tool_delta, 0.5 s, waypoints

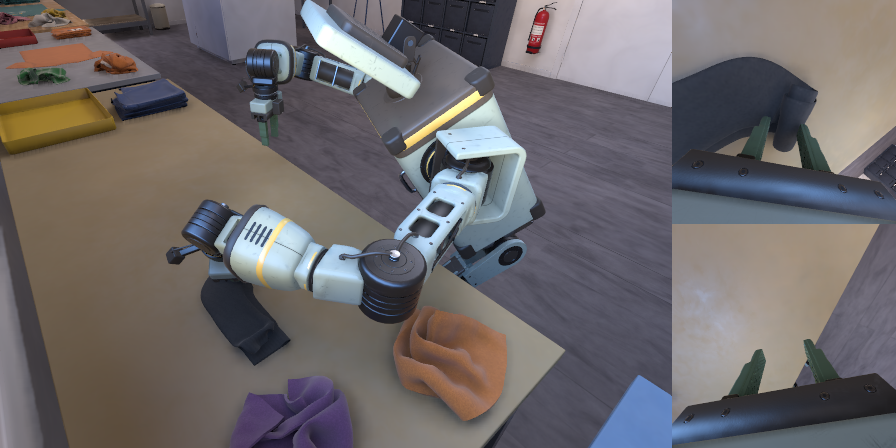R -194 492 1054, -1 100 0, 29 1 96, 54. L -217 582 599, -4 89 46, -7 -46 88, 38. Base. Camera 626, 0 61 79, 100 0 0

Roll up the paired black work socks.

L500492495539500500506 B500500500
